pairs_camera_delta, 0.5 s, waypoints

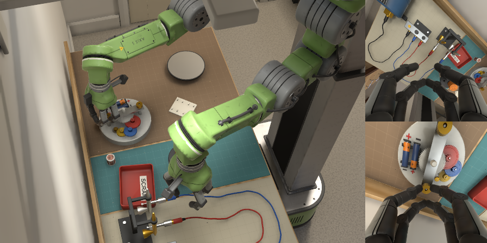R -240 -12 1528, -8 60 80, 65 63 -42, 12, tips 19 -13 145, 18 15 146, -18 4 146, -18 -5 146. L 16 165 1184, -1 55 83, -78 -53 34, 30, tips 19 23 146, 18 -23 146, -18 -5 145, -18 5 145. Base. Camera 1347, 1 -56 -83

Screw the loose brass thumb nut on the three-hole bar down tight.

R: position x=-3 y=-2 z=+0 rotation rx=+0.0 ry=+5.6 rz=+8.3 grip=-12 thumb thumb_x=+0 thumb_y=+29 thumb_z=-18 index index_x=+0 index_y=-42 index_z=-29 middle middle_x=+0 middle_y=-41 middle_z=-34 ring ring_x=+0 ring_y=+41 ring_z=-34 | L: position x=+0 y=+0 z=+0 grip=+1 thumb thumb_x=+0 thumb_y=+0 thumb_z=+0 index index_x=+0 index_y=+0 index_z=+0 middle middle_x=+0 middle_y=+26 middle_z=-16 ring ring_x=+0 ring_y=-26 ring_z=-16 | base forward=+0 left=+0 turn_left=+0.0
